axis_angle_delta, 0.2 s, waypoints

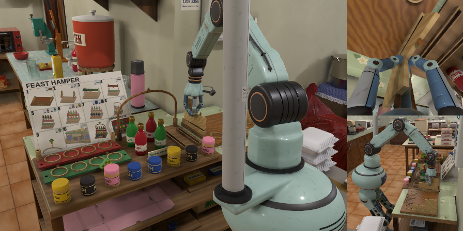R 516 -142 91, -5 5 -100, 4 100 5, 2, tips 0 -13 146, 6 5 145, -4 5 145. Base. Camera -491 666 634, 75 -52 -40, -56 -83 3

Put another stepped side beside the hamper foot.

position: 0.2 0.0 -0.2; gripper: 2.9; thumb: 0.0 2.6 -1.8; index: -2.8 -1.8 -2.7; middle: 2.9 -1.9 -2.9
base: 0.0 0.0 0.0
